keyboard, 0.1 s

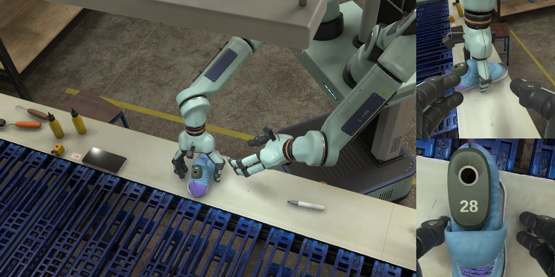R -155 1276 965, -4 98 -18, -95 2 30, 94, tips 0 -59 177, 15 57 178, -15 57 178. L -4 1110 905, -67 57 47, 60 4 80, 68, tips 0 47 177, 15 -44 178, -15 -44 178. Camera 1302, -8 75 66, 100 10 0

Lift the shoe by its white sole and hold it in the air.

-
